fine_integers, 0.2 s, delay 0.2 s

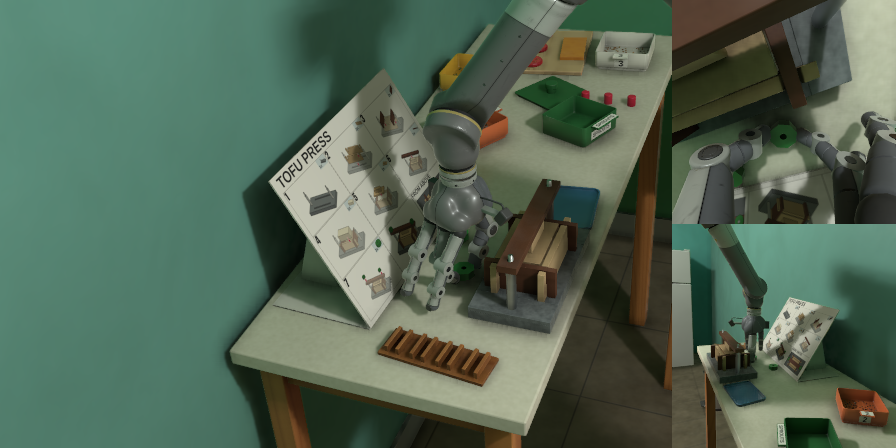R 605 46 30, 0 0 -100, 28 96 0, 30, tips 0 -29 176, 30 106 170, 0 25 178, -30 105 171. Base. Camera -20 1197 1015, 51 -66 -55, -83 -54 -12
60457,4630,3033,-4448,-31085,6,2971,0,-2851,17557,3034,10604,17020,0,2451,17765,-3035,10521,17138,0,0,0

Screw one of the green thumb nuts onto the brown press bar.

60300,4413,8562,-2429,-31324,6,1517,0,-1793,17179,3034,9454,17582,0,730,17154,-3034,9922,17505,7,0,4
